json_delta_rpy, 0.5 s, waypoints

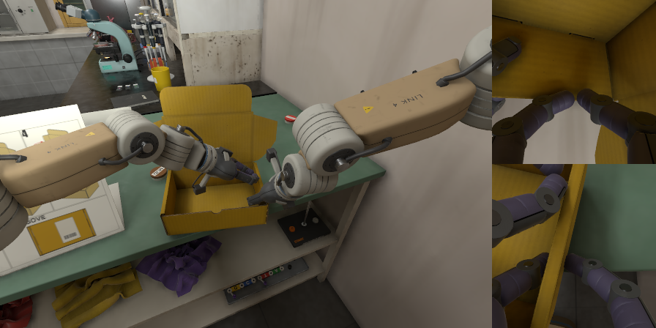R 496 -153 41, 57 7 -82, 13 -99 1, 6, tips 0 -25 145, 0 -3 146. L 550 -125 81, 28 -72 -64, 93 37 0, 1, tips 0 11 146, 0 -7 145. Base. Head -12 38. Camera 120 -18 463, 77 -16 -62, -21 -98 0

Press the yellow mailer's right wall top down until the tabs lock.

{"right": {"position": {"x": 0.2, "y": 0.5, "z": 0.5}, "rotation": {"roll": 0.1, "pitch": 0.0, "yaw": 0.1}, "grip": 0.00, "thumb": {"thumb_x": 0.0, "thumb_y": 4.2, "thumb_z": -1.2}, "index": {"index_x": 0.0, "index_y": -5.9, "index_z": -2.9}}, "left": {"position": {"x": -0.4, "y": -0.3, "z": -9.8}, "rotation": {"roll": 0.1, "pitch": 0.0, "yaw": 0.0}, "grip": 0.06, "thumb": {"thumb_x": 0.0, "thumb_y": -0.1, "thumb_z": 0.0}, "index": {"index_x": 0.0, "index_y": -6.2, "index_z": 2.9}}, "base": {"forward": 0.0, "left": 0.1, "turn_left": 0.0}}
